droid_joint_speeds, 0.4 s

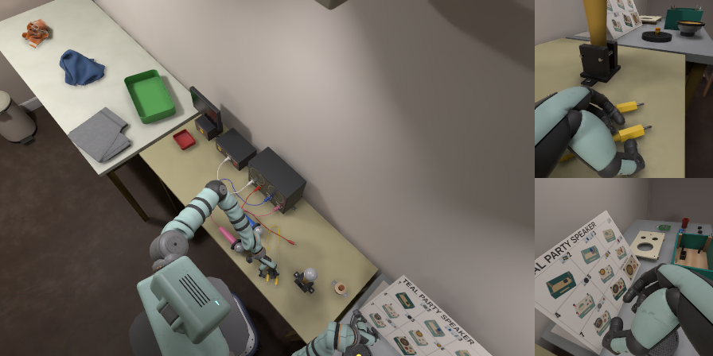R joints 35 12 8 121 40 -136 138, 534 -296 293, 66 30 -69, 26 -95 -17, 13, tips 14 21 90, 14 58 92, 5 36 63. L joints 65 48 -109 99 67 8 51, 349 48 4, -42 -56 -71, -82 57 5, 13, tips 14 -21 90, 14 -57 92, 5 -37 62. Torso joints 302. Base. Camera 136 -146 1464, 28 39 -88, 86 -50 6

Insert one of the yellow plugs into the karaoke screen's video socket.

[0.00, 0.00, 0.00, 0.00, 0.00, 0.00, 0.00, 0.83, 0.000, 0.000, 0.000, 0.000, 0.000, 0.000, 0.000, 0.000, 0.000, -0.02, -0.04, -0.02, -0.04, -0.02, 0.03, 0.00, 0.84, 0.000, 0.000, 0.000, 0.000, 0.000, 0.000, 0.000, 0.000, 0.000, 0.000, 0.000, 0.000, 0.000]
